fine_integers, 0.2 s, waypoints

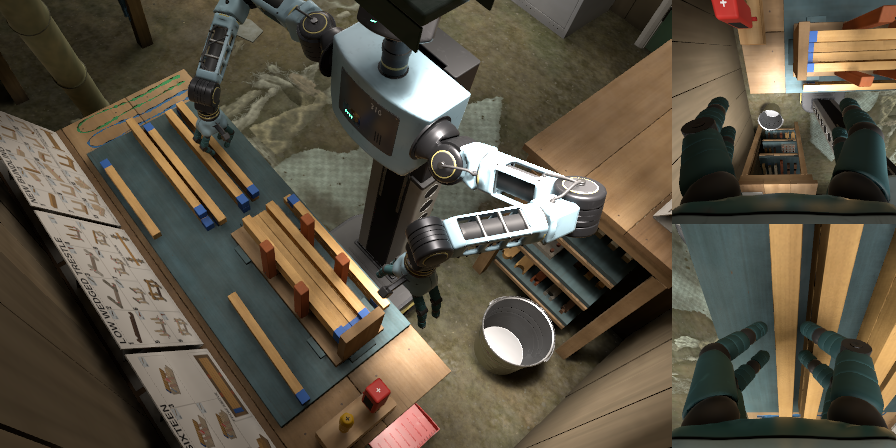R 333 -385 77, 0 0 -100, 100 -1 0, 33, tips 19 -25 131, 19 25 131, -19 25 131, -19 -25 131. L 332 380 373, 0 0 -100, -5 -100 0, 112, tips 19 66 131, 19 -66 131, -19 -66 131, -19 66 131. Base. Camera 764 591 1414, -35 -35 -87, -77 64 5
33268,-38538,7736,-22357,-22057,11,3313,1864,-2473,13120,1857,2460,13092,-1857,2458,13124,-1857,-2506,13118,33152,38017,37250,-31387,830,-13,11170,1857,6609,13106,1857,-6598,13110,-1857,-6598,13110,-1857,6613,13104,0,0,0

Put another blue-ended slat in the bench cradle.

33270,-38540,7511,-22368,-22057,-5,3353,1864,-2458,13111,1857,2507,13138,-1857,2481,13154,-1857,-2506,13148,33140,38017,37250,-31397,831,-1,11170,1856,6605,13107,1857,-6611,13103,-1857,-6611,13103,-1857,6605,13106,1,14,0
